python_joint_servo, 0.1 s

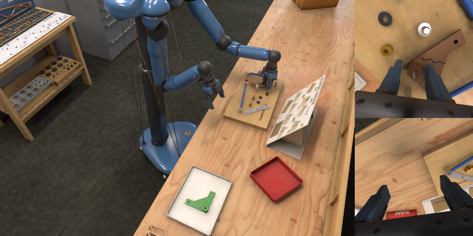R joints 0 -7 140 0 -112 18, 412 -215 168, 35 0 -94, 28 95 10, 94. L joints -7 36 62 0 -98 49, 638 145 63, 0 0 -100, -67 74 0, 44. Torso joints 838. Base. Camera 689 -1324 1286, -29 61 -74, 92 39 -3
right.servo_j([-0.004, -0.115, 2.439, -0.004, -1.961, 0.307])
right.gripper.move(0.094)
left.servo_j([-0.126, 0.627, 1.082, -0.003, -1.710, 0.859])
left.gripper.move(0.044)
torso.move(0.838)
base.move(0.000, 0.000, 0.000)

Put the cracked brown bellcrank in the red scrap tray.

left.servo_j([-0.126, 0.627, 1.080, -0.003, -1.710, 0.859])
left.gripper.move(0.004)
